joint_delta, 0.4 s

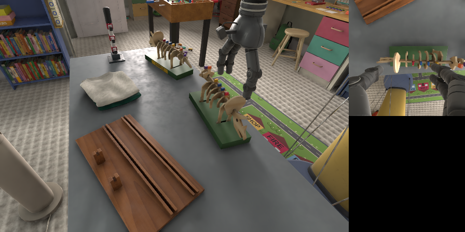R joints 118 33 -121 123 -64 12 -95, 623 -123 203, -1 2 -100, 3 -100 -2, 118, tips 0 -71 177, 15 70 178, -15 70 178. Torso joints 665. Camera 913 324 500, -17 -72 -67, -98 21 2

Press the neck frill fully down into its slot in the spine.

R495546496508523492487501t500500500i500500500m500500500
